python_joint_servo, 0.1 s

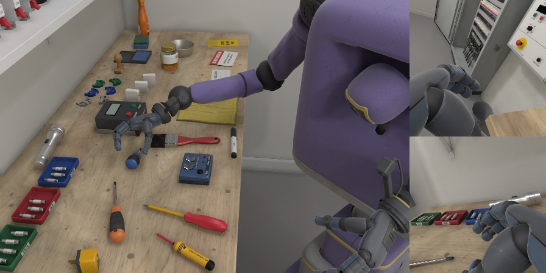R joints -10 32 19 92 64 -27 31, 466 -492 965, 64 52 -56, 68 -73 10, 59, tips 17 3 106, 26 77 107, 7 77 107. L joints 3 13 -36 134 -14 -75 107, 413 73 1070, 49 -71 -51, -74 -64 20, 83, tips 17 11 104, 26 -92 107, 7 -92 107. Torso joints 469. Camera 804 256 1574, -50 -64 -58, -78 62 0
right.servo_j([-0.180, 0.561, 0.340, 1.612, 1.114, -0.466, 0.534])
right.gripper.move(0.059)
right.move_thumb(0.017, 0.003, 0.106)
right.move_index(0.026, 0.077, 0.107)
right.move_middle(0.007, 0.077, 0.107)
left.servo_j([0.059, 0.234, -0.621, 2.345, -0.244, -1.303, 1.864])
left.gripper.move(0.083)
left.move_thumb(0.017, 0.011, 0.104)
left.move_index(0.026, -0.092, 0.107)
left.move_middle(0.007, -0.092, 0.107)
torso.move(0.469)

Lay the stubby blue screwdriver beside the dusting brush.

right.servo_j([-0.218, 0.588, 0.422, 1.724, 1.060, -0.560, 0.646])
right.gripper.move(0.064)
right.move_thumb(0.017, 0.000, 0.105)
right.move_index(0.026, 0.080, 0.106)
right.move_middle(0.007, 0.080, 0.106)
